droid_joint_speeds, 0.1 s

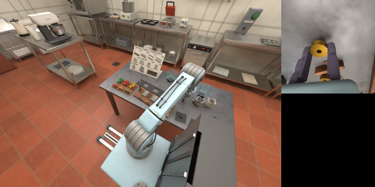R joints 106 61 1 85 -13 39 -98, -93 -566 26, -1 0 -100, 25 97 0, 30. Torso joints 534. Base. Camera -20 118 778, 34 -55 -76, -85 -52 0

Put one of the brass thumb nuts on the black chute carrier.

[-0.16, -0.31, 0.14, 0.38, -0.19, -0.08, -0.24, 1.00, -0.001, 0.000, 0.000, 0.00]
